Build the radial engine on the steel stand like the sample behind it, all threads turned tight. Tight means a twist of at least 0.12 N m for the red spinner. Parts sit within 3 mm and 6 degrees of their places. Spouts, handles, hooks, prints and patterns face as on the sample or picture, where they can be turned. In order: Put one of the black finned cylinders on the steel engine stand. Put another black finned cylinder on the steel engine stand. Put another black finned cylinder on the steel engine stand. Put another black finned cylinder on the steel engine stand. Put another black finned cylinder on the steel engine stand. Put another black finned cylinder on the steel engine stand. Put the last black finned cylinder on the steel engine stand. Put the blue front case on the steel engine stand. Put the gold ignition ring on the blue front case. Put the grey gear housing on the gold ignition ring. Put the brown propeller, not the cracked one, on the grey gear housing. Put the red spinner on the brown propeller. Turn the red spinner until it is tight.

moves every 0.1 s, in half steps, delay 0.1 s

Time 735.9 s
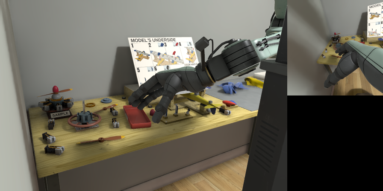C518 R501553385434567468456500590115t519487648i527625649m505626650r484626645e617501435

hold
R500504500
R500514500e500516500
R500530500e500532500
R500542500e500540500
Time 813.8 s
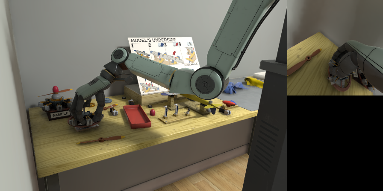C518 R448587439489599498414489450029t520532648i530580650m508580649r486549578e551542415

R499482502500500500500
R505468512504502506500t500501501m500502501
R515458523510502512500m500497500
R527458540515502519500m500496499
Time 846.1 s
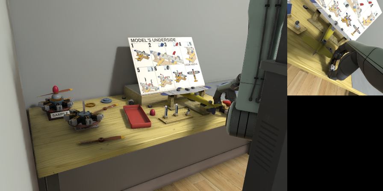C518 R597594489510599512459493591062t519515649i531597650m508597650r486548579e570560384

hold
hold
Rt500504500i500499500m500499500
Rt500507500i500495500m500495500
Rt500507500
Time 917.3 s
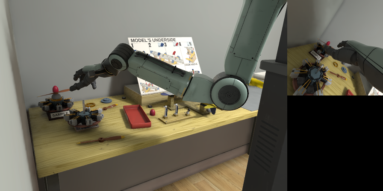C518 R445568461475593528438463569047t587593613i535659628m507659643r480609646e562545403

Rt491509494i499501499m499502498
Rt499491507i492475520m499474517r500494505
Rt493474515i488436533m499419519r502442526
Rt480459514i492406525m501386480r506392502
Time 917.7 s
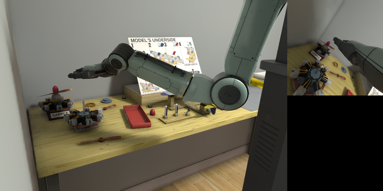C518 R445568461475593528438463569027t572620593i531661627m505670634r478670621e562545403

Rt465450501i497424508m503411448r508396455
Rt467458492m501461450r507442442
Rt477473491
Rt490490496i500498499m501498492
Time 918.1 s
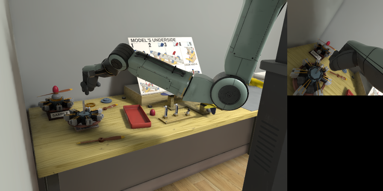C518 R445568461475593528438463569000t540565603i522566651m507553600r486549595e562545403

Rt495497497i500498499m501500495r500500493
R502500496497500501500i501494498r500501494
R504500491496500503500m500501498
R509510482493500505500t499499499i501495499
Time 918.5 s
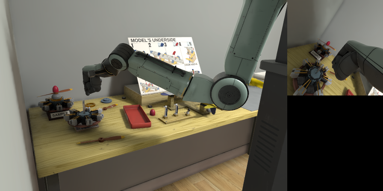C518 R445568461475593527438463569000t528554597i523562650m508552591r487548581e562545403

R513526470488500505500i500496499
R513542470488500505500i500499500
R507554481493500505500
R504550491496500504500
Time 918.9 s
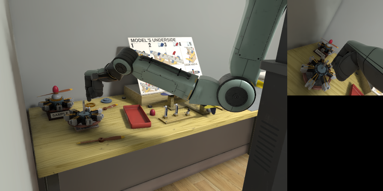C518 R447572456472593522439465571000t527553596i523557649m508553590r487548580e567546401

R504534497
R503518499
hold
hold
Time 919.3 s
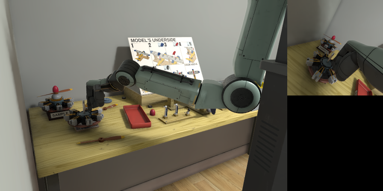C518 R448581454469593519440466572000t527553596i523558649m508553590r487548580e569546401

hold
R498502504
R497502505
R495502506
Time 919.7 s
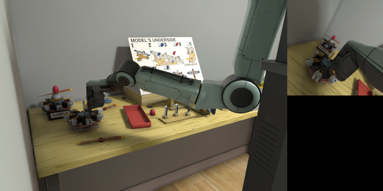C518 R447582454469593519440466572000t527553596i523558649m508553590r487548580e569546401

R495502506499500497500
R497504505
R498504504500500500500
R499506502
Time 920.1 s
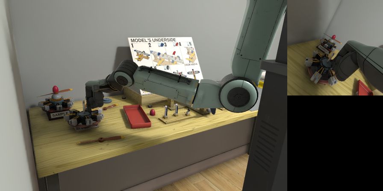C518 R447582456471594518439467572000t527553596i523558649m508553590r487548580e567546401

R500508500
R501512498
R503516499
R502520501
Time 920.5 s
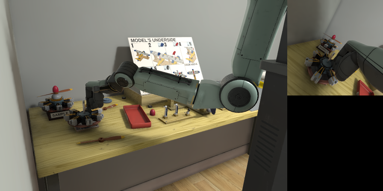C518 R446583456469593519440466572000t527553596i523558649m508553590r487548580e567546401

R502524501
R502526501
R502528501
hold
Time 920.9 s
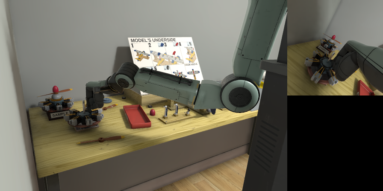C518 R446583456468593519440465572000t527553596i523557649m508553590r487548580e568546401

hold
Ri499500500
R502532501
R502536501
R502540501
R502544501
R502548501
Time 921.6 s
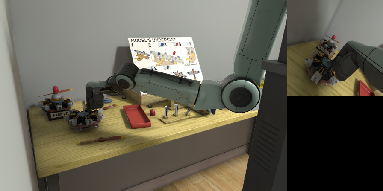C518 R446583456468593520440464572000t527553596i523557649m508553590r487548580e568546401

R502550501
R502550501i499501500
hold
hold
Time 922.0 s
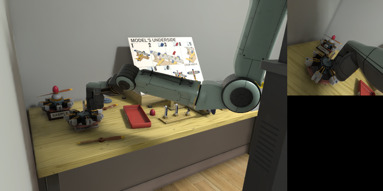C518 R446584456467592520440463571000t527553596i523557649m508553590r487548580e568546401

R502526501497500496500i499503501
R501504498500500500500
R500494500500502500500
R503486499498504499500i499500500
